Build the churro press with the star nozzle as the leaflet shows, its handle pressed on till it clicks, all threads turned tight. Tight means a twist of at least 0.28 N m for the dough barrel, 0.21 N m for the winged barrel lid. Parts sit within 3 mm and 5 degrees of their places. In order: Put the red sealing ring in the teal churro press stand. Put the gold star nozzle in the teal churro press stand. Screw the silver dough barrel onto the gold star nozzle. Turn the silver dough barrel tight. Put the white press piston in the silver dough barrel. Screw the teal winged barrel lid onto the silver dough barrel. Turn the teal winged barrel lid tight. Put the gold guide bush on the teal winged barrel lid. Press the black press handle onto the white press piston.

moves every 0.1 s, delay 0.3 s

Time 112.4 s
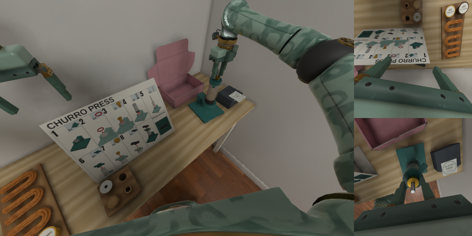C552 R547579378500600500585500553037e584532315 L411555305501600500409501458110e371516246

R501453494500528500500 L456524511500447501500
R497457485500534500500 L460529511500447501500
R491460477500537500500 L465533512500447501500e500506502
R486462472499538500500 L472539513500447501500e502505508
R483466472499535500500 L480543514501447501500
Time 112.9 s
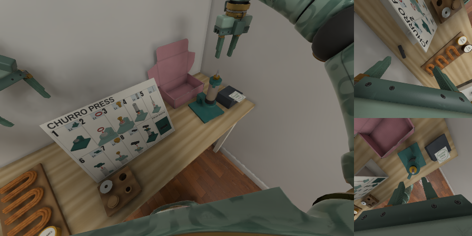C552 R547553376500600500597500523045e580518314 L384568311501600500491500400110e368521241

R484473477499527500500 L488547515501447501500
R487482482500518500500 L494550515501447501500
R493491490500509500500 L499553515500447501500
L503554516500447501500e511512525
R500500500 L506553517501450501500e512517526
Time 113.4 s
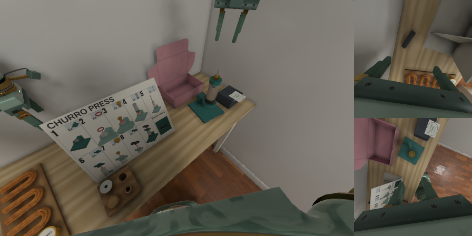C552 R540537364500600500595500469045e582502308 L372587317501600500570499428110e369525246

L507551516501454501500e512524523
L506544512501463500500e511523519
L505533508501474500500
L504517504501486500500
L503506502
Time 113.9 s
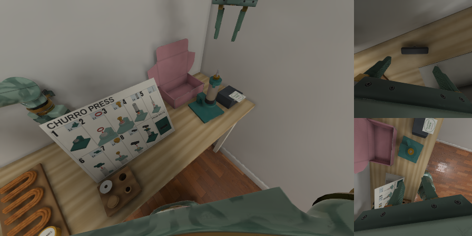C552 R538535362500600500592500461045e581500307 L373615325500600499599500511110e374534259

R500499499
R500499499
L500500500
L499503502
L498508504
L498514504
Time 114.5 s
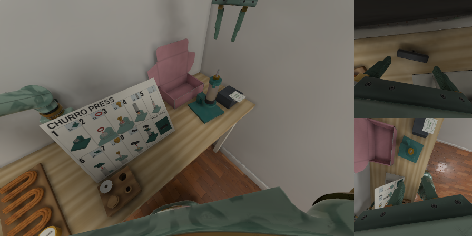C552 R538535362500600500592500462045e581500307 L374624328500600500593500535110e377539263

L498518502
L499520501
L500519500
L500516499
L500511499
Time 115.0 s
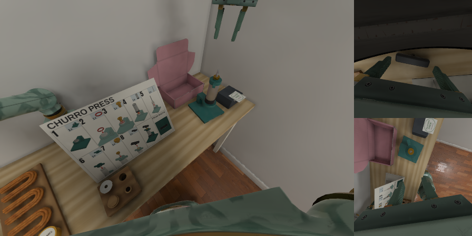C552 R538535362500600500592500462045e581500307 L373630329500600500594500535110e379543265

L500505500
hold
hold
hold
L500500499501500500480
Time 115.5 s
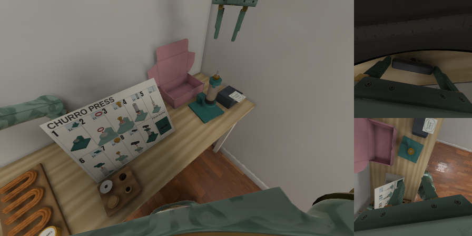C552 R538535362500600500592500462045e581500307 L373637329500600500594500535110e381547267

hold
hold
hold
L500492500
L501480500
